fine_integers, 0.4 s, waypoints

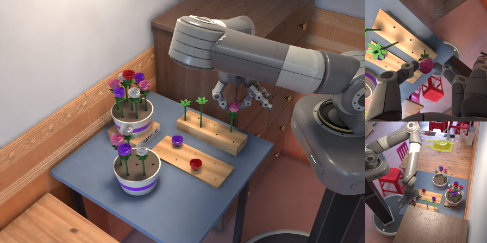R 233 -359 955, -4 1 -100, -99 12 4, 35, tips 0 -30 176, 30 120 161, 0 28 178, -30 117 163. Base. Camera 574 713 1827, -11 -75 -65, -99 15 0
23256,-35938,95527,20680,-23317,-489,3517,0,-3049,17604,3034,12035,16091,0,2798,17843,-3034,11735,16330,0,0,0

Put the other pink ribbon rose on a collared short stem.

23277,-35984,94931,20675,-23320,-472,3248,0,-2909,17566,3034,12215,15918,0,2645,17793,-3034,12202,15903,-2,-1,2
